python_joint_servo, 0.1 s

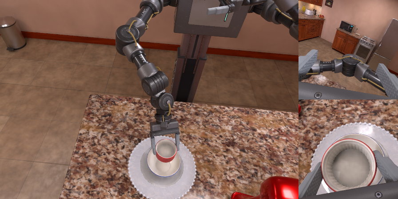R joints 82 24 -97 67 -40 -19 -70, 769 -182 153, 61 18 -77, 28 -96 0, 88. L joints 94 16 -48 131 -56 -29 -46, 403 -104 609, 31 -95 -7, -94 -32 12, 110. Torso joints 910. Camera 1175 -253 956, -64 -2 -77, -8 100 4
right.servo_j([1.433, 0.421, -1.702, 1.168, -0.703, -0.323, -1.226])
right.gripper.move(0.088)
left.servo_j([1.640, 0.274, -0.842, 2.290, -0.984, -0.500, -0.802])
left.gripper.move(0.110)
torso.move(0.910)

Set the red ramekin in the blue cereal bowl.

right.servo_j([1.408, 0.377, -1.710, 1.058, -0.663, -0.307, -1.251])
right.gripper.move(0.075)
left.servo_j([1.643, 0.272, -0.843, 2.291, -0.985, -0.502, -0.799])
